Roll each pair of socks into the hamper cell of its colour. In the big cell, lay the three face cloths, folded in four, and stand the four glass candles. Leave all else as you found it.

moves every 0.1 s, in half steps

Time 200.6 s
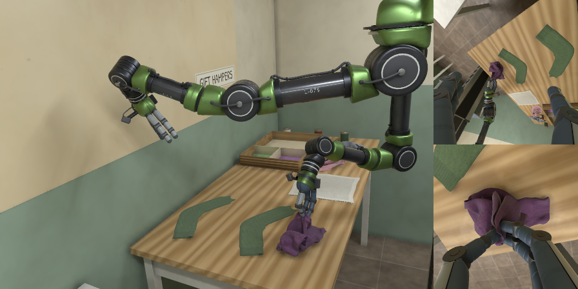C517 R560652523491599491568513572000t500485642i512500644m488499646e658622562 L448572518548588499463521591126t500575645i512426646m488426646e510542485

R479424469490498509500
R478424467488498510500
R476424465488498510500
R476424465488498510500
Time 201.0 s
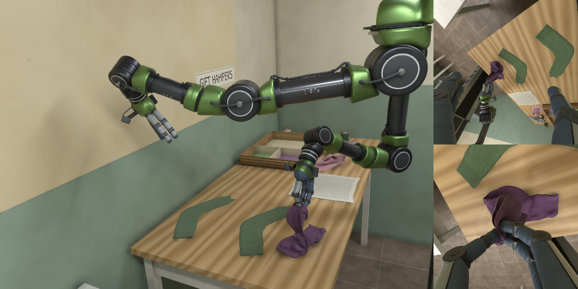C517 R556640517486598485566521572000t500485642i512500644m488499646e652622561 L448572518548588499463521591126t500575645i512426646m488426646e510543485

R476424465490498509500
R476426467490498509500
R476426467488498510500
R476424467488496510500
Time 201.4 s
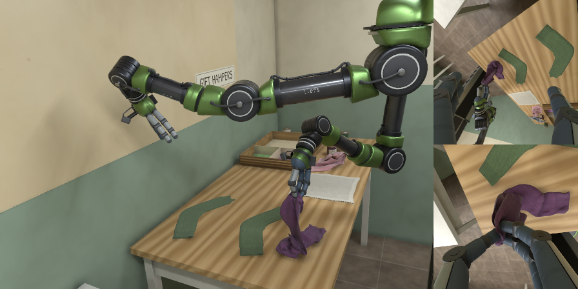C517 R551628512481596479564528571000t500485642i512500644m488499646e645622559 L448572518548588499463521591126t500575645i512426646m488426646e510543485

R476426467488496510500
R476424467490496509500
R476424467490496509500
R477422469490496509500
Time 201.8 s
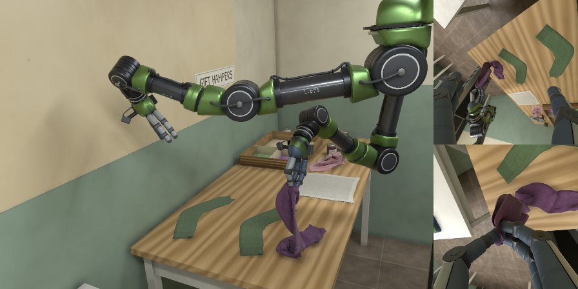C517 R547616506477593473561535571000t500485642i512500644m488499646e637620556 L448572518548588499463521591126t500575645i512426646m488426646e510543485

R477422469490496509500
R477422471490494509500
R477424471490494507500
R483434476491494507500
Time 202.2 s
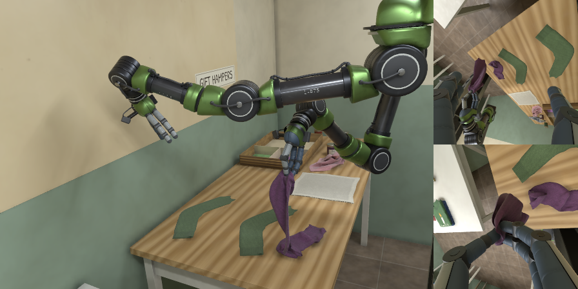C517 R542604501473591467557542570000t500485642i512500644m488499646e629618553 L448572518548588499463521591126t500575645i512426646m488426646e510543485

R486448481493496506500
R492466488
hold
R501492498498500501500
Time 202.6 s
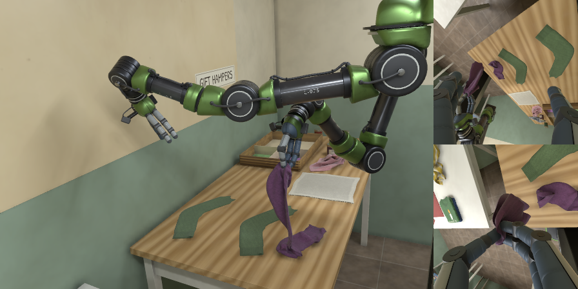C517 R540597498472589465555545570000t500485642i512500644m488499646e624616551 L448572518548588499463521591126t500575645i512426646m488426646e510543485

hold
hold
hold
hold
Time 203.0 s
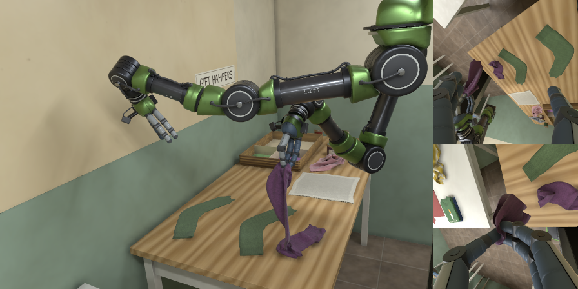C517 R540597498472589464555545570000t500485642i512500644m488499646e624616551 L448572518548588499463521591126t500575645i512426646m488426646e510543485

hold
hold
hold
hold
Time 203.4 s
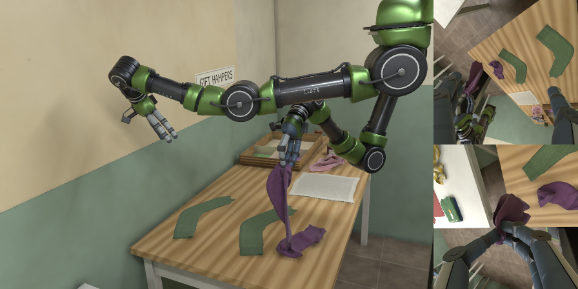C517 R540597498472589464555546570000t500485642i512500644m488499646e624616551 L448572518548588499463521591126t500575645i512426646m488426646e510543485

hold
hold
hold
hold
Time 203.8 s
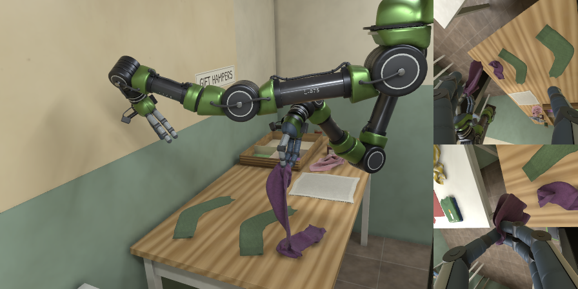C517 R540597498472589464555546570000t500485642i512500644m488499646e624616551 L448572518548588499463521591126t500575645i512426646m488426646e510543485

hold
hold
hold
hold
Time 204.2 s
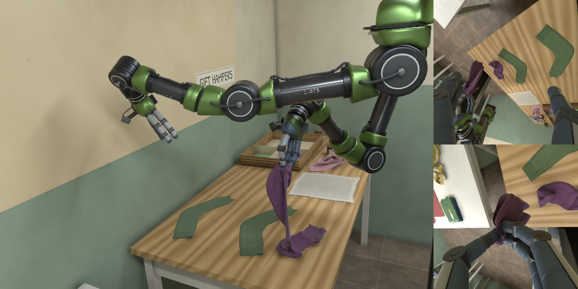C517 R540597498472589464555546570000t500485642i512500644m488499646e624616551 L448572518548588499463521591126t500575645i512426646m488426646e510543485

hold
hold
hold
hold
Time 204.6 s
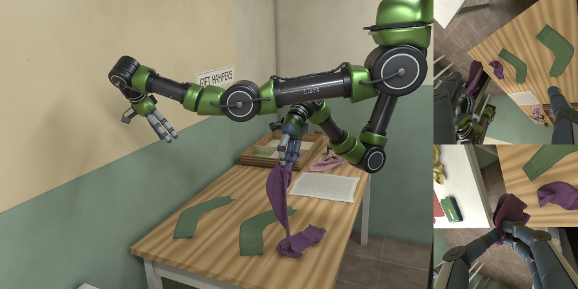C517 R540597498472589464555546570000t500485642i512500644m488499646e624616551 L448572518548588499463521591126t500575645i512426646m488426646e510543485

hold
hold
hold
hold
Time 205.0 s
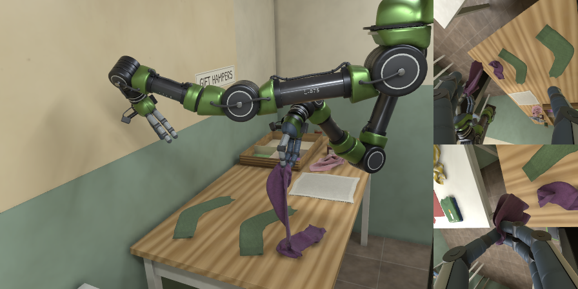C517 R540597498472589464555546570000t500485642i512500644m488499646e624616551 L448572518548588499463521591126t500575645i512426646m488426646e510543485

hold
hold
hold
hold
hold
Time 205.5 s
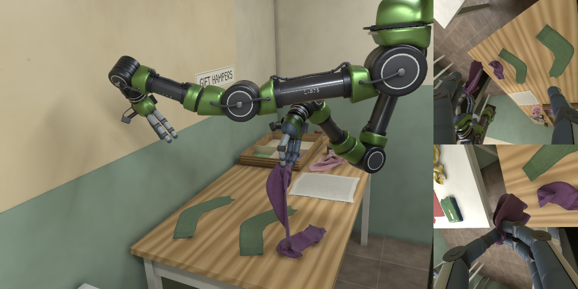C517 R540597498472589464555546570000t500485642i512500644m488499646e624616551 L448572518548588499463521591126t500575645i512426646m488426646e510543485

hold
B492502500
B477505500
B463509500
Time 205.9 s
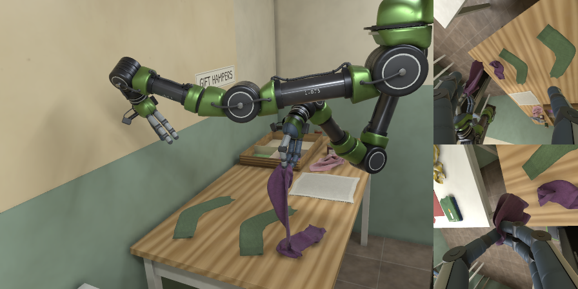C517 R542598497473589464555546570000t500485642i512500644m488499646e627616548 L450574516548588499463521591126t500575645i512426646m488426646e514543482

B458511500
B461510500
B473506500
B489504500
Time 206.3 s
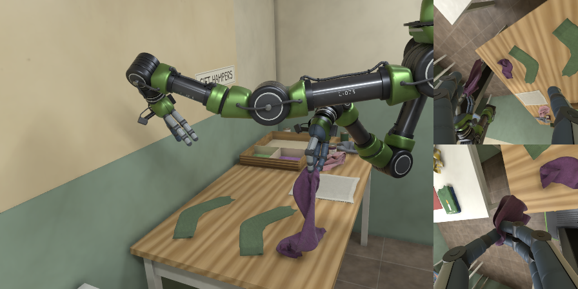C517 R558596482471589465555545570000t500485642i512500644m488499646e639616536 L466571501547588500463520591126t500575645i512426646m488426646e526543470

B496510500
B493523499
B486536499
B481545499
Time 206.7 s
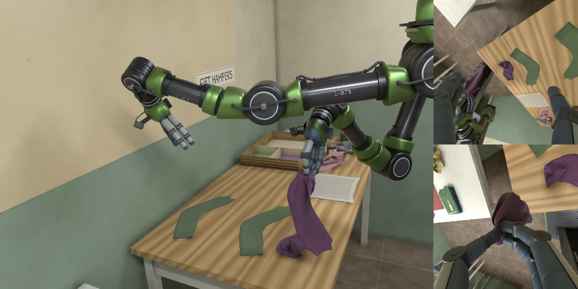C517 R553598478472589463556546569000t500485642i512500644m488499646e638616527 L461573498548588498464522590126t500575645i512426646m488426646e524542462

B478547500
R509498489 B480542500
B486530500
B493515499
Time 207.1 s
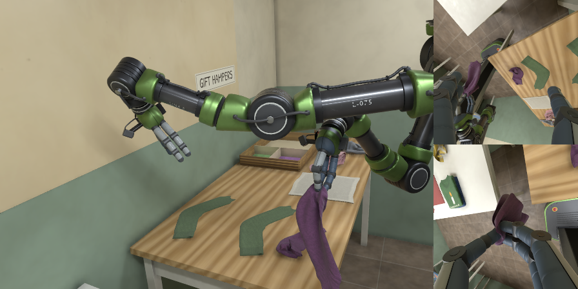C517 R553597452472589465555545570000t500485642i512500644m488499646e636616507 L461572471548588500463520591126t500575645i512426646m488426646e523543442

hold
hold
hold
hold
